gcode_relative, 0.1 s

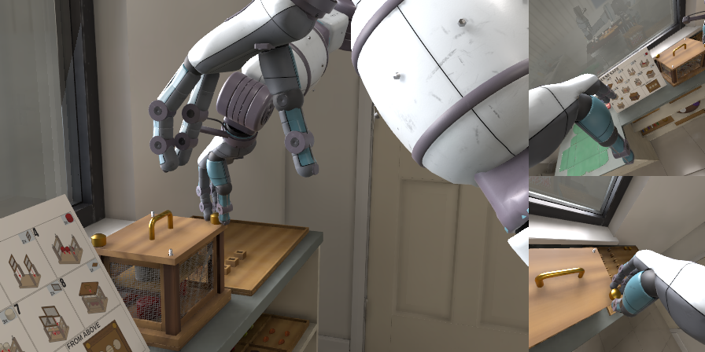R 689 39 188, -3 2 -100, 64 -77 -3, 18, tips 16 39 153, 35 78 155, 8 77 153. L 459 546 410, 0 1 -100, -100 2 0, 119, tips 21 14 152, 30 -130 154, 6 -130 154. Base. Camera 230 1171 543, 30 -93 -23, -95 -31 0

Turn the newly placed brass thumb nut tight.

T1 G91 G1 X0.0 Y0.0 Z0.0 A0.0 B0.0 C0.0 S29.2
T1 M100 (thumb) 1.7 -1.9 0.0
T1 M100 (index) -0.5 2.1 -0.5
T1 M100 (middle) 0.0 2.2 0.5
